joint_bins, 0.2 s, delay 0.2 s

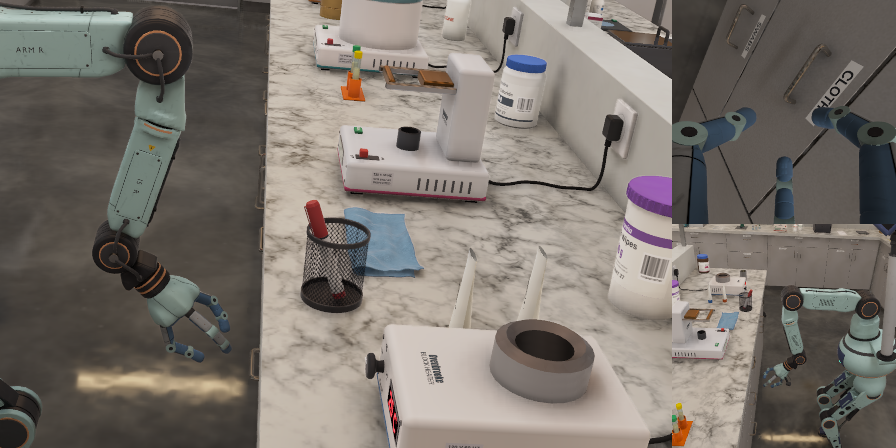R joints -5 70 118 2 -59 -1, 451 46 605, 68 5 -73, 73 6 68, 61, tips 0 -39 147, 33 19 147, -33 20 147. Torso joints 253. Camera 492 -1365 1488, 10 91 -41, 99 -6 10

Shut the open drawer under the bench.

done
